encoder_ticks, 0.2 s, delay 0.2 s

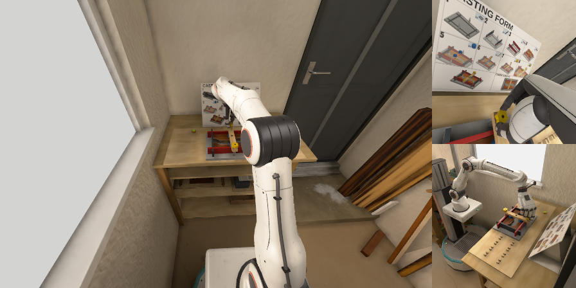R joints -9 28 72 -49 65 41, 790 34 112, 1 0 -100, 80 -60 1, 12, tips 17 43 176, 22 88 179, 10 64 89, -14 61 79, -31 60 72. Torso joints 406. Camera 27 153 601, 76 -3 -65, -4 -100 0
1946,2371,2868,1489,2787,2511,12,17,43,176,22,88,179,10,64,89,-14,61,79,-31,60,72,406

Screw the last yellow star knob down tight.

1942,2373,2847,1483,2815,2500,15,16,41,176,21,91,179,10,64,89,-15,61,80,-31,60,72,406
